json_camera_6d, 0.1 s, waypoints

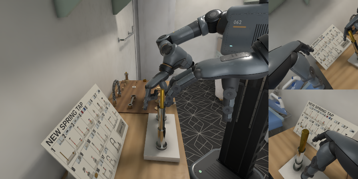R 98 61 670, 14 98 11, -98 16 -11, 70, tips 17 -13 122, 29 104 124, 6 44 75, -13 40 66. L 138 33 344, -18 84 51, 90 35 -26, 96, tips 17 13 122, 29 -106 123, 6 -107 125, -18 -107 121. Base. Camera 570, -6 -90 -42
{"right": {"position": [0.098, 0.061, 0.670], "rotation": [0.129, 0.094, -0.987, -0.981, 0.157, -0.113], "gripper": 0.070, "thumb": [0.017, -0.013, 0.122], "index": [0.029, 0.104, 0.124], "middle": [0.006, 0.044, 0.075], "ring": [-0.013, 0.040, 0.066]}, "left": {"position": [0.138, 0.033, 0.344], "rotation": [0.395, -0.409, 0.823, 0.900, 0.352, -0.258], "gripper": 0.096, "thumb": [0.017, 0.013, 0.122], "index": [0.029, -0.106, 0.123], "middle": [0.006, -0.107, 0.125], "ring": [-0.018, -0.107, 0.121]}, "base": [0.000, 0.000, 0.000]}

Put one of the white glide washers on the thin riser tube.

{"right": {"position": [0.088, 0.047, 0.753], "rotation": [-0.001, 0.125, -0.992, -0.995, 0.094, 0.013], "gripper": 0.046, "thumb": [0.017, 0.002, 0.124], "index": [0.028, 0.084, 0.117], "middle": [0.006, 0.043, 0.075], "ring": [-0.013, 0.040, 0.066]}, "left": {"position": [0.137, 0.032, 0.345], "rotation": [0.393, -0.413, 0.822, 0.901, 0.352, -0.254], "gripper": 0.096, "thumb": [0.017, 0.013, 0.122], "index": [0.029, -0.106, 0.123], "middle": [0.006, -0.107, 0.125], "ring": [-0.018, -0.107, 0.121]}, "base": [0.000, 0.000, 0.000]}
